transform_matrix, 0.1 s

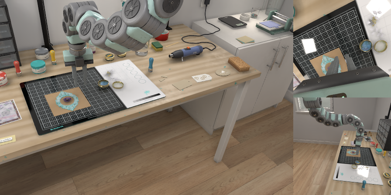R 481 128 55, 0 1 -100, -21 -98 -1, 26. Base. Camera -453 429 716, 65 -46 -60, -52 -85 7
matrix: 0.978 -0.210 -0.001 0.481 -0.210 -0.978 0.006 0.128 -0.002 -0.006 -1.000 0.055; gripper: 0.026
base: 0.000 0.000 0.000

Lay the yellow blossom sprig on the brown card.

matrix: 0.948 -0.319 0.000 0.503 -0.319 -0.948 0.006 0.081 -0.002 -0.006 -1.000 0.055
